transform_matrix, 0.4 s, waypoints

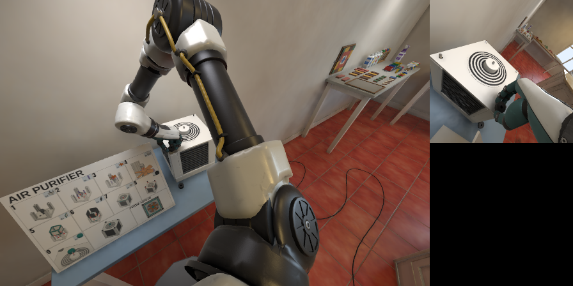R 403 -437 225, 0 -1 -100, -41 -91 1, 17, tips 14 30 124, 24 60 125, 6 64 125, -10 43 56, -22 42 51. Base. Head -64 42. Camera 44 -81 703, 30 -66 -68, -90 -44 3
matrix: 0.911 -0.412 -0.003 0.403 -0.412 -0.911 -0.008 -0.437 0.000 0.008 -1.000 0.225; gripper: 0.017; thumb: 0.014 0.030 0.124; index: 0.024 0.060 0.125; middle: 0.006 0.064 0.125; ring: -0.010 0.043 0.056; little: -0.022 0.042 0.051
base: 0.000 0.000 0.000
head: -1.115 0.734

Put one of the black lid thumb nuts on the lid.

matrix: 0.876 -0.483 -0.008 0.403 -0.483 -0.876 0.002 -0.437 -0.008 0.003 -1.000 0.226; gripper: 0.002; thumb: 0.018 0.042 0.121; index: 0.022 0.053 0.123; middle: 0.006 0.057 0.122; ring: -0.010 0.044 0.055
head: -1.113 0.733
